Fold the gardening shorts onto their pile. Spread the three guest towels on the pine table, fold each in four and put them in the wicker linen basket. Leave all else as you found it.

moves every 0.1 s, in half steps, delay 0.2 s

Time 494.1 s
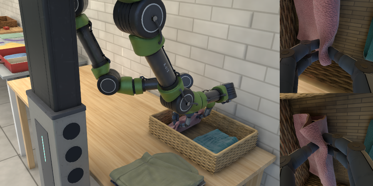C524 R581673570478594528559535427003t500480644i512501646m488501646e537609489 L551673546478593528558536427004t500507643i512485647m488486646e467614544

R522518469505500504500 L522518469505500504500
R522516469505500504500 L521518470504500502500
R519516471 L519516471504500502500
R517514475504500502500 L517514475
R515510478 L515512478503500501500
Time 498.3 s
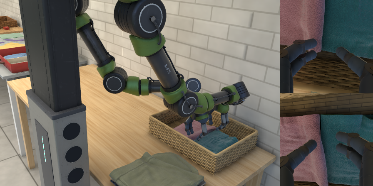C524 R596672551494599508562510422033t500475646i512524646m488524646e538609485 L566672527494599508562510422033t500525645i512476646m488476646e472612542

hold
L498496501
hold
hold
R492484503t500493500i500507500m500507500 L491484501t500507500i500493500m500493500
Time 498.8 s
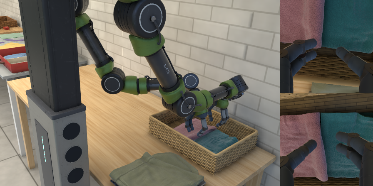C524 R596668551497600504562506422033t500475646i512524646m488524646e537610486 L566668527497600504562505422033t500525645i512476646m488476646e470613543

R487472506 L486472504
R479458509500498500500 L477456508
R472452511i500502500 L469450511i500498500m500498500
R462456515 L461456514
R455468515 L454468514
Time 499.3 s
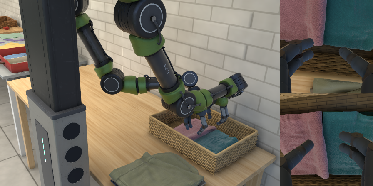C524 R595665552497600504562506422045t500468646i512530647m488530647e536610486 L564665528497600504562505422045t500532645i512470646m488470647e469613543

R449480514499502498500 L447482513
R446488512501502497500 L443488511502500499500
R440492511 L439492509
R434494509502502499500 L433492508
R429494508 L428494507501500502500
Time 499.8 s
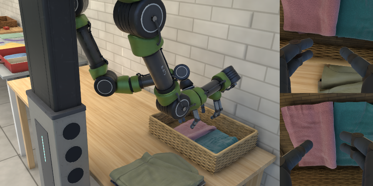C524 R585659555498600504562505422046t500468646i512531647m488531647e529613485 L554659531497600504562505422046t500532645i512469646m488469647e458618544

R423494507501500502500 L423494507
R422496506 L422496506
R424496504502498503500 L422496506502500503500
R433496503 L432498502
R446496502 L445498500
